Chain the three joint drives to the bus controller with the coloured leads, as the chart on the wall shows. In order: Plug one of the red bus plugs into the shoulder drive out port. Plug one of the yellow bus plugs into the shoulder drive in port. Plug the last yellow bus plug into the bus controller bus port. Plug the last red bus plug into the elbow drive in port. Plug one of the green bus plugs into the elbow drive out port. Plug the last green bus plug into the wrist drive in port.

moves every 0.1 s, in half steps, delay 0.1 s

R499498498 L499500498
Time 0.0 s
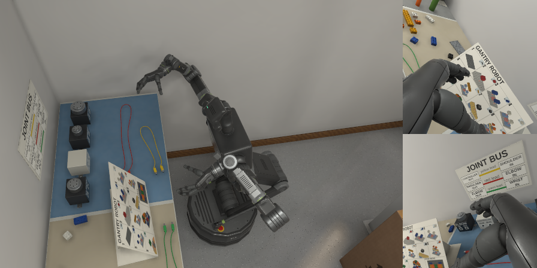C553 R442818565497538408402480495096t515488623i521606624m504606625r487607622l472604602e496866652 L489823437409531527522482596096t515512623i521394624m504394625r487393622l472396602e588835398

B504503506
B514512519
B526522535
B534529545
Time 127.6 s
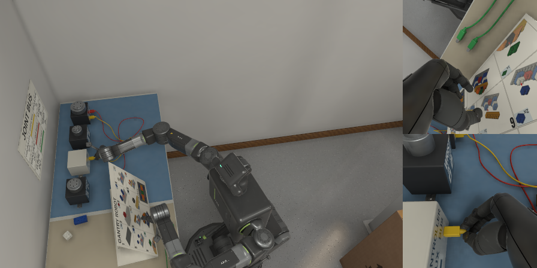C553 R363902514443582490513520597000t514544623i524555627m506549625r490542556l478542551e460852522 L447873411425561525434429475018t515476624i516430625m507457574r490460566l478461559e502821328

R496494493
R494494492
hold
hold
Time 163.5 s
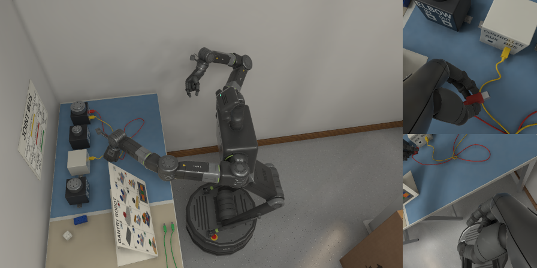C553 R499832576510555417424558529018t515524625i515570625m507544574r490541566l479539559e572833640 L390880510497578562547446570011t516467625i524441626m506440625r490457556l478458551e471831455

L505498475 B501497492
L505498472500496500500 B501496492
L504498468 B501496492
L504500468500496500500 B501496491
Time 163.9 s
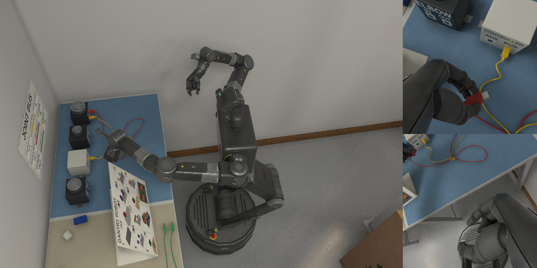C553 R500832578508555417425558531018t515524625i515570625m507544574r490541566l479539559e574833641 L390880510497578563547446570011t516467625i524441626m506440625r490457556l478458551e469831452

L505498465500496500500 B501496489
L506498461500496500500 B502496489
L508498460500496500500 B502495488
L507500455500494500500 B502495487
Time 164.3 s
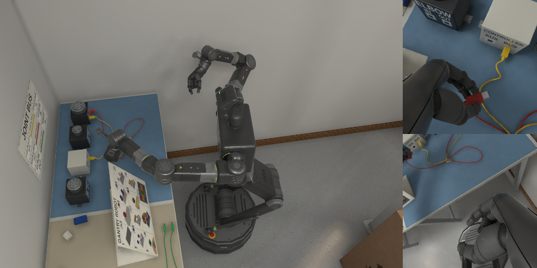C553 R501832581506555416426558533018t515524625i515570625m507544574r490541566l479539559e578833642 L390880510497578563547446570011t516467625i524441626m506440625r490457556l478458551e467831449

L506500454500494500500 B502494486
L507498452500494500500 B502494486
L507498450500494500500 B502494485
L508498447500494500500 B502494484
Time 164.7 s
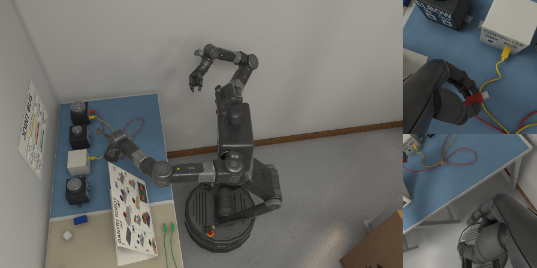C553 R503832586503555416427558536018t515524625i515570625m507544574r490541566l479539559e582833643 L390880510496578563547446570011t516467625i524441626m506440625r490457556l478458551e465830446

L508498444500494500500 B502493484
L509498443502494499500 B503493484
L511498441502492499500 B503493483
L508498438500492500500 B503493482
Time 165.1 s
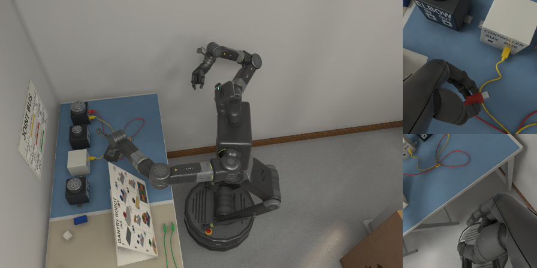C553 R506832591499555416429558539018t515524625i515570625m507544574r490541566l479539559e587833645 L390880510497578563547446570011t516467625i524441626m506440625r490457556l478458551e462830443

L509500435500492500500 B502492481
L510498437500492500500 B503492480
L512498433499492498500e520494446 B503492480
L510498431499492498500e522492445 B503492479
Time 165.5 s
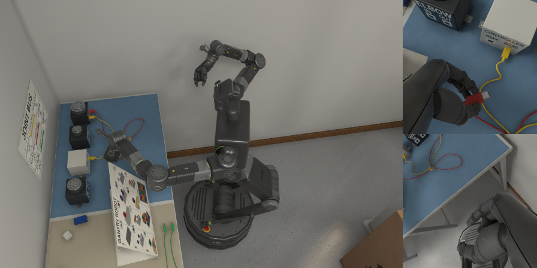C553 R509832596494555416431558543018t515524625i515570625m507544574r490541566l479539559e593833646 L390880510496578563547446570011t516467625i524441626m506440625r490457556l478458551e460830441

L509500427500492500500e520492446 B503491479
L511500429500492500500 B503491479
L509498427500490500500 B503491478
L511500426502490499500 B503491478
